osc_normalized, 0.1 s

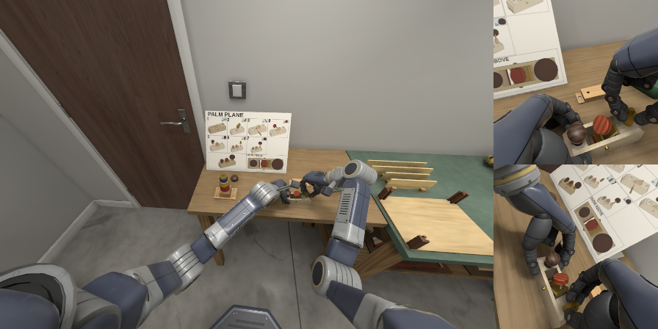R 565 -205 60, 0 0 -100, 74 67 0, 9, tips 15 36 123, 23 58 124, 6 61 125, -10 40 62, -21 40 56. L 562 -122 28, 5 -53 -85, -100 -8 -1, 32, tips 16 -23 124, 24 -70 125, 6 -70 125, -10 -43 56, -22 -42 51. Base. Head 6 43. Camera 116 8 626, 72 8 -68, 11 -99 0

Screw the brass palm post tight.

[-0.003, 0.002, 0.000, 0.001, 0.000, -0.331, 1.00, 0.004, 0.010, -0.001, -0.002, -0.007, -0.001, 0.001, -0.007, -0.003, 0.000, -0.002, -0.010, -0.003, 0.000, -0.009, 0.000, 0.000, 0.000, 0.000, 0.000, 0.000, 0.65, -0.006, 0.001, 0.006, 0.000, 0.000, 0.000, 0.000, 0.000, 0.000, 0.000, 0.000, 0.000, 0.000, 0.000, 0.000, 0.000, 0.000, 0.000, 0.000, 0.000]
